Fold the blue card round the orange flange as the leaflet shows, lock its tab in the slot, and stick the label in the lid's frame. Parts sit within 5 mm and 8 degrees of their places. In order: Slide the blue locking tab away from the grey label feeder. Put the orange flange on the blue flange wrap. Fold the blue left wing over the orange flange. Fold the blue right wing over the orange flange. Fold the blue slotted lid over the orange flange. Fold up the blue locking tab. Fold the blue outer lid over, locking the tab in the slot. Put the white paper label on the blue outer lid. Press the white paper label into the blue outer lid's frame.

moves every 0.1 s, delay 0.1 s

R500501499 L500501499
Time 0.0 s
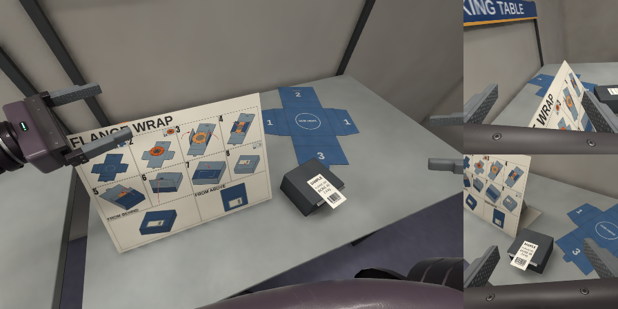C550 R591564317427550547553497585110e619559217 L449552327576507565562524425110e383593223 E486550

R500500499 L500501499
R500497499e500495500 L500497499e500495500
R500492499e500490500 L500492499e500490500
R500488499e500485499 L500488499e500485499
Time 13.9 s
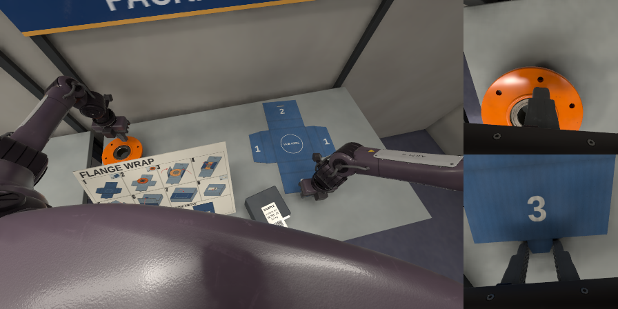C562 R574690310500600500599500512031e612566274 L392676367500600504600500501000e396584294 E512562

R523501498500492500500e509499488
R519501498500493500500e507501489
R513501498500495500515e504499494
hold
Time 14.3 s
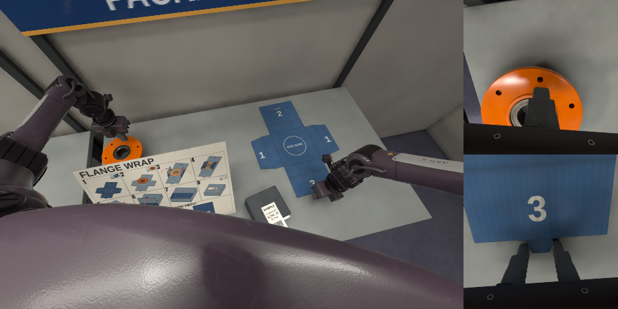C562 R585689308500600500596500528031e616565269 L392676367500600504600500501000e396584294 E512562

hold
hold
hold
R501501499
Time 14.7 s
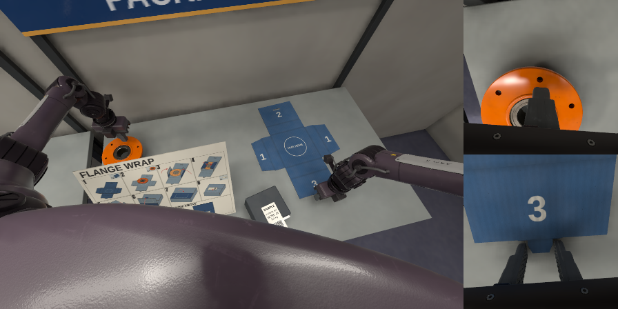C562 R587690308500600500596500529042e617565268 L392676367500600504600500501000e396584294 E512562

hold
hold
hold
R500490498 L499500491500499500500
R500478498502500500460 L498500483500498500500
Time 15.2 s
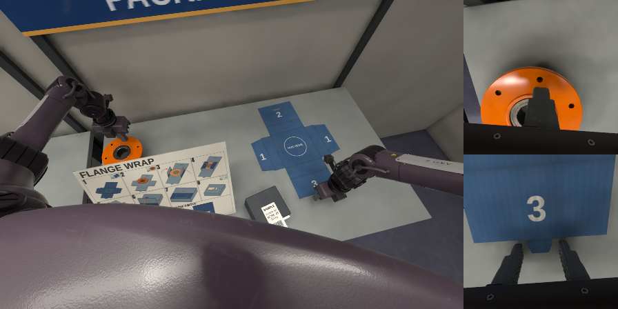C562 R587690308500600500596500529046e617565268 L392676367500600504600500501000e396584294 E512562

R499471502506501501460 L497501476500497500500
R498470506510502503460 L496501474500496500500
R497475511514503504500 L497500478500497500500
R497481514516503504500 L499500485500498500500
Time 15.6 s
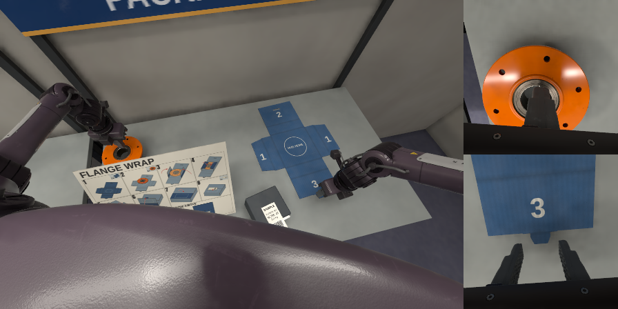C562 R587680309499600506596500528046e623558260 L391676359500600503600500504000e390584285 E512562

R497482516516503504465 L500501493
R496482515516503504500 L500501498
R495482515517503504500 L500500499
R496481514517503504500
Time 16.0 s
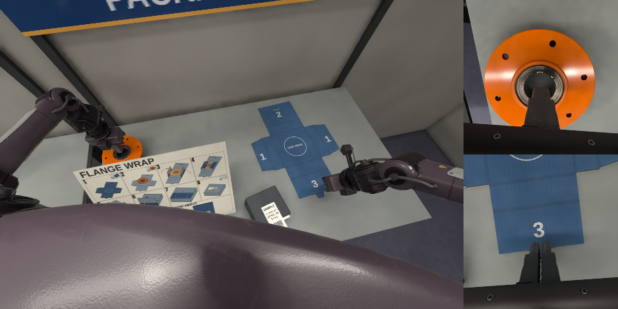C562 R585670316494595529597499523002e627556249 L390676354500600503600500507000e387583282 E512562

R496481514517503504500
R496481514517503504500
R497482513516503504500
R498483512515503503500
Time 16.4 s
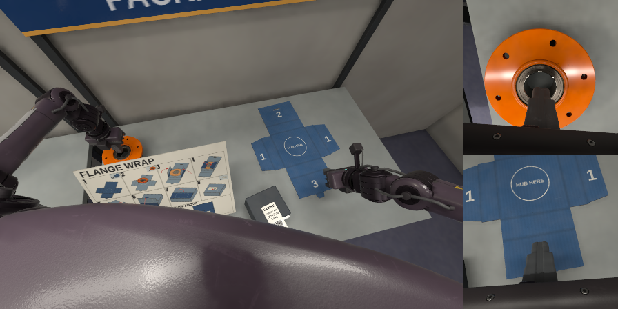C562 R583660324491583556598499518000e629555240 L390676354500600503600500507000e387583282 E512562

R498487509511502503500
R499492505507501502500
R499496502504501501500
hold
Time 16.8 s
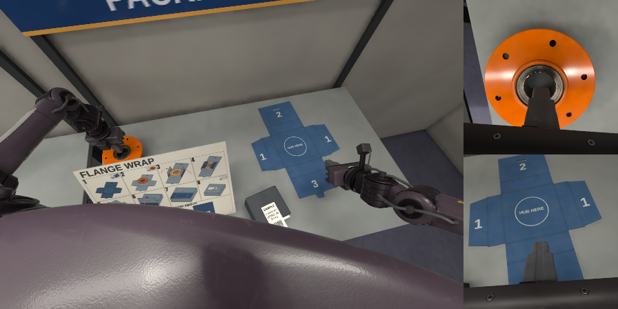C562 R582654328490572569599500515000e630556236 L390676354500600503600500507000e387583282 E512562

hold
hold
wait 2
R499501499 L499501499
hold
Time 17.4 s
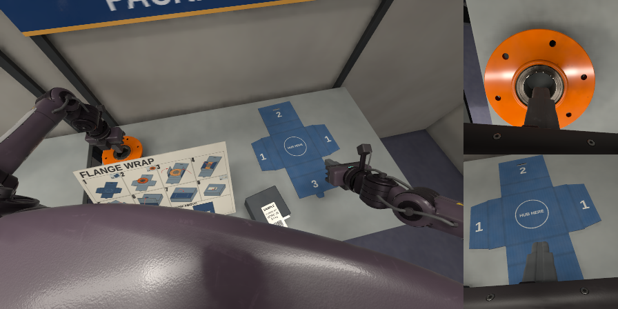C562 R582654328490571570599500514000e630556236 L390676354500600503600500507000e387583282 E512562

hold
hold
L501507499
L501514499
L500516499
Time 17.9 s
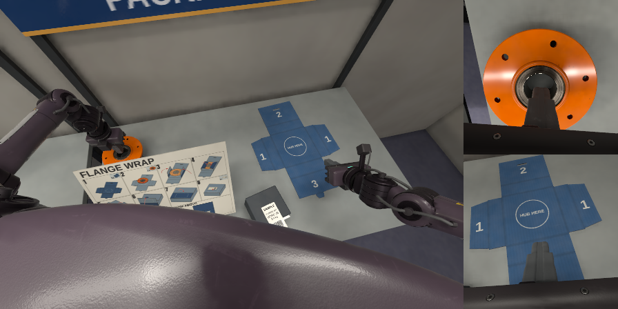C562 R582654328490571570599500514000e630556236 L390678354500600503600500507000e388583283 E512562

L500515499
L500514499
L500512499500500500540
L500507499500500500540
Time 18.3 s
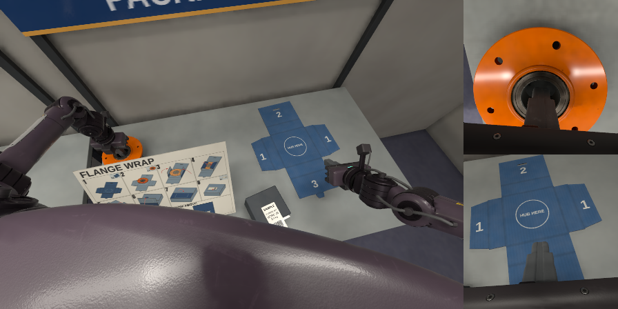C562 R582654328490571570599500514000e630556236 L390685354500600503600500507000e390586284 E512562

L500502499501500500540
L500501499501500500540
L500500499500500500540
L500500500500500500540
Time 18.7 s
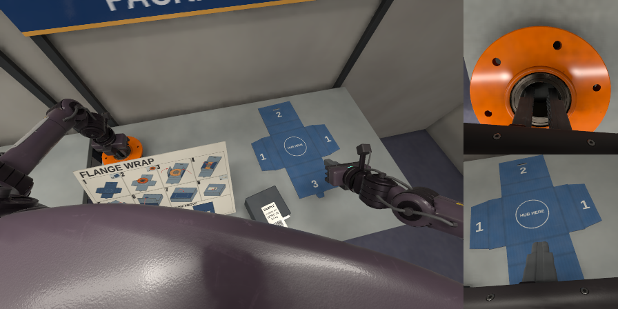C562 R582654328490571570599500514000e630556236 L390686354500600504600500507022e391586284 E512562

L500500500500500500538
hold
hold
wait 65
L500489499
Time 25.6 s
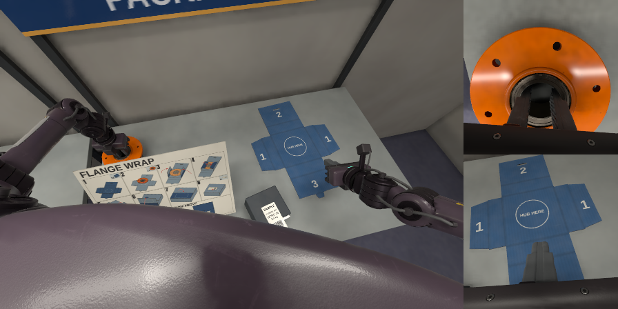C562 R582654328490571570599500514000e630556236 L390686354500600503600500507024e391587284 E512562

L500477499
L500461501e488487494
R503501496501500500500 L501449502
R503501496 L502448501
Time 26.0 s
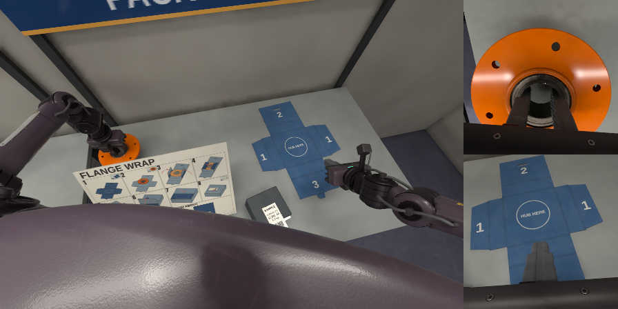C562 R582653328490571570599500514000e631556235 L390677353500600503600500507025e389584281 E512562

L501452501e486474500
L500461501e487473502
L500470501e491479502
L501481500e495488501
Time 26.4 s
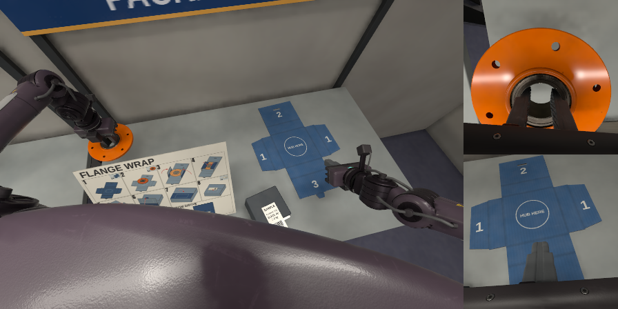C562 R582654328490571570599500514000e630556235 L390662354500600503600500507025e383575281 E512562

Re500497504 L501488499
hold
hold
hold
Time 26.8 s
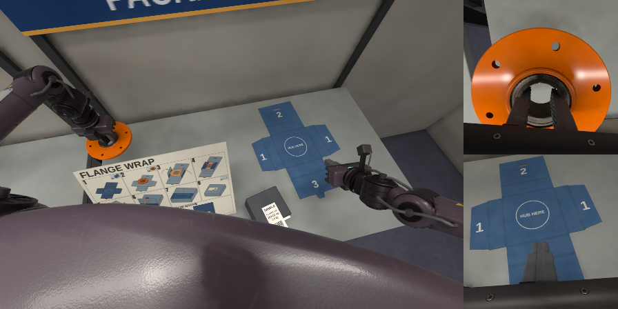C562 R582654327490571570599500514000e630555236 L390660354500600503600500507025e382572281 E512562

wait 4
B501498500
B502496500
B503495500
B503495500
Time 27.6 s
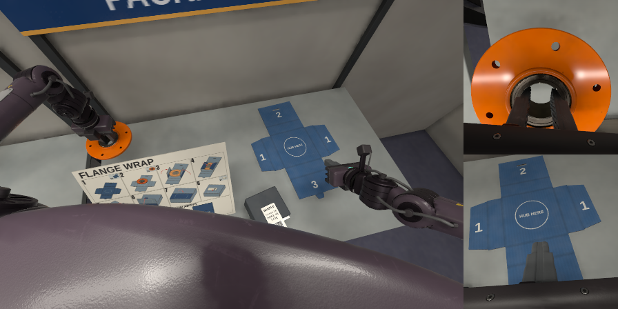C562 R582654327490571570599500514000e630555236 L390660354500600503600500507025e382572281 E512562

B504493500
L501492498 B504492500
B504492500
B505492500
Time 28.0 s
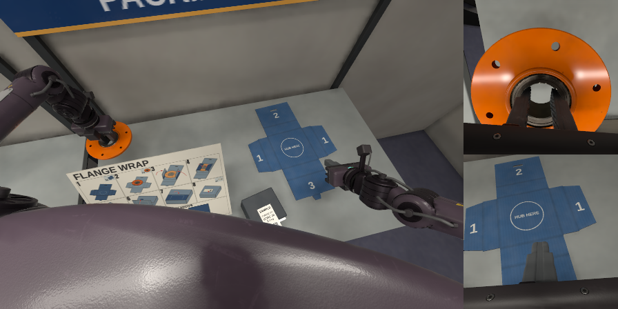C562 R582654327490571570599500514000e630555236 L390660354500600503600500507025e382572280 E512562

B505491500
B505491500
B504492500
B504492500
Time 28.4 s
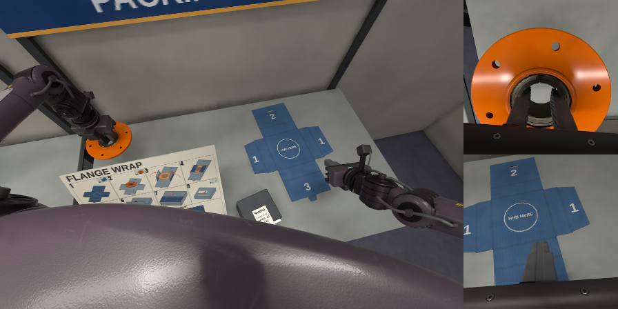C562 R582654327490571570599500514000e630555236 L390660354500600503600500507025e382572281 E512562

B504493500
B504494500
B503495500
B502496500
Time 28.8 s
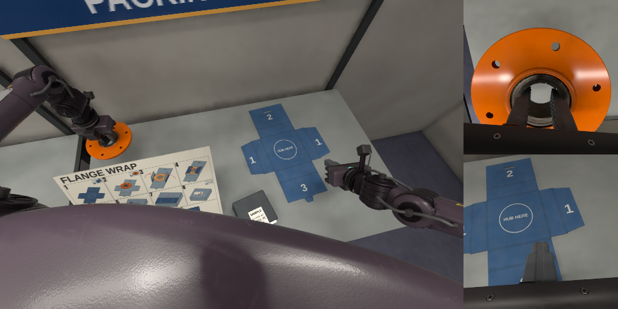C562 R582654327490571570599500514000e630555236 L390660354500600503600500507025e382572280 E512562

hold
hold
B500499500
B501498500
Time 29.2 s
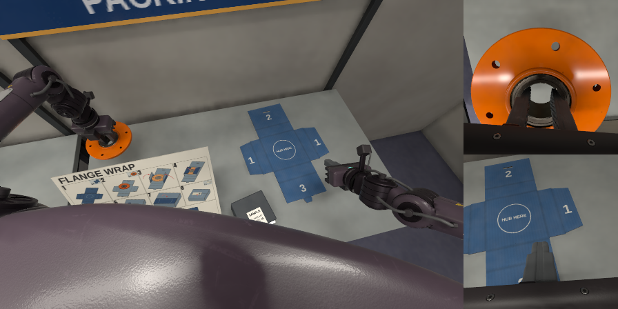C562 R582654327490571570599500514000e630555236 L390660354500600503600500507025e382572281 E512562

B502496500
B503495500
B504494500
B504493500
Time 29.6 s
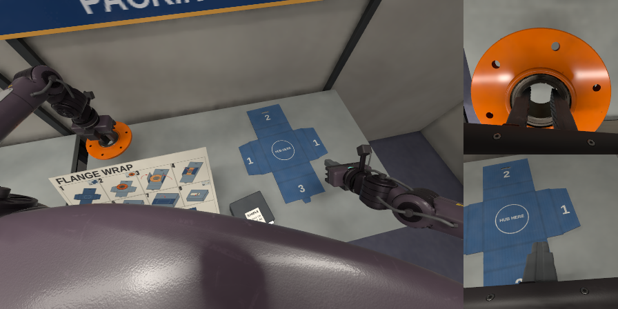C562 R582654328490571570599500514000e630555236 L390660354500600503600500507025e382572280 E512562

B504492500
B504492500
B505492500
B505491500
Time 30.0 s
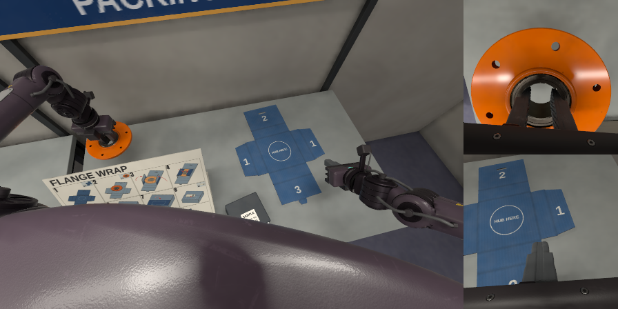C562 R582654327490571570599500514000e630555236 L390660354500600503600500507025e382572281 E512562

B505491500
R502501498 B504492500
B504493500
B504493500
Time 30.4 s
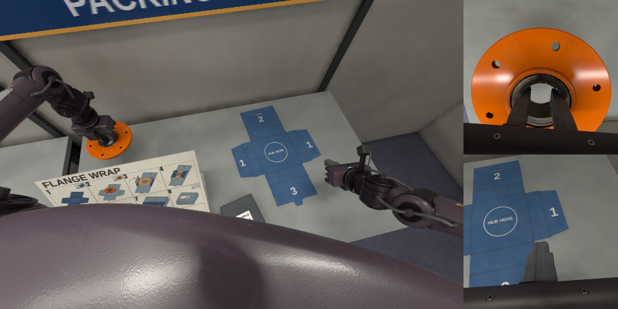C562 R582654327490571570599500514000e630555236 L390660354500600503600500507025e381572280 E512562

B503494500
B503495500
B502496500
hold
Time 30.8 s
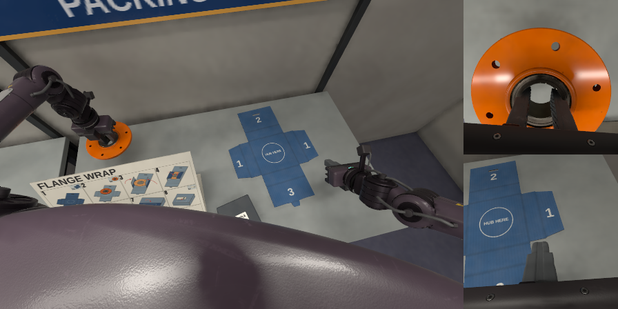C562 R582654327490571570599500514000e630555236 L390660354500600503600500507025e382572281 E512562

hold
B501499500
B502498500
B502497500
